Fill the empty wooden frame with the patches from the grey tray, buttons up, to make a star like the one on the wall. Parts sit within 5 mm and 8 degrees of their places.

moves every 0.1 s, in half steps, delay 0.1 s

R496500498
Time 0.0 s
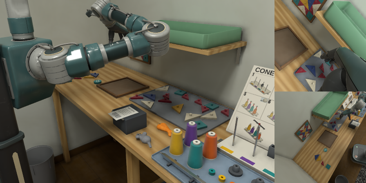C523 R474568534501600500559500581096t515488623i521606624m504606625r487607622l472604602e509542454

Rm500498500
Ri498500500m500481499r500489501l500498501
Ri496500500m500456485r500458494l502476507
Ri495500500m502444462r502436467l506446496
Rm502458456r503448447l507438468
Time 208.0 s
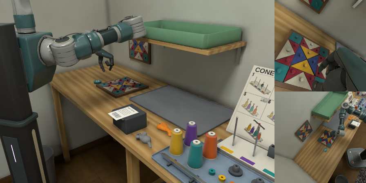C523 R451611585500600500590500544012t515528624i515566625m506544574r490540566l479539560e492542526

hold
hold
hold
hold
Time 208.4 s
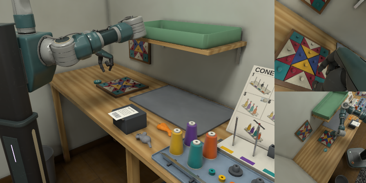C523 R451611585500600500589500545012t515528624i515566625m506544574r490540566l479539560e492542526

hold
hold
hold
hold
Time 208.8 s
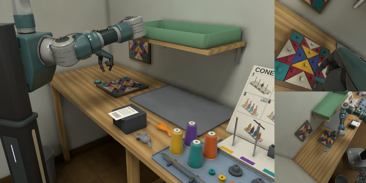C523 R451611585500600500589500545012t515528624i515566625m506544574r490540566l479539560e492542526

done
